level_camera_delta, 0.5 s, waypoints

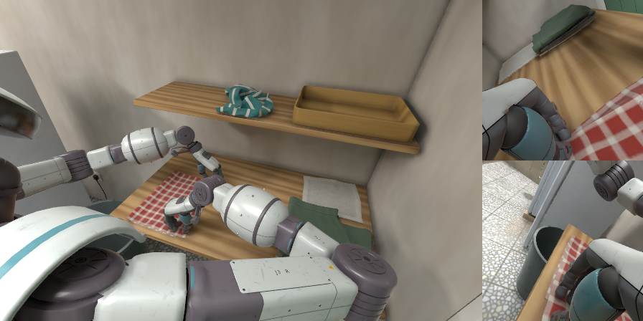R -214 699 554, -6 100 2, -94 -6 33, 20, tips 22 38 153, 30 78 154, 6 79 154. L -131 704 827, 1 100 0, -95 1 32, 0, tips 23 -51 152, 29 -71 154, 6 -71 154. Base. Camera 1504, 1 57 82, 100 -2 0

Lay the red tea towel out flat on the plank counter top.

R500510501500500500515t500493500i500508500m500507500 L499505501500500501501t500495498i500505498m500503499 B500500500
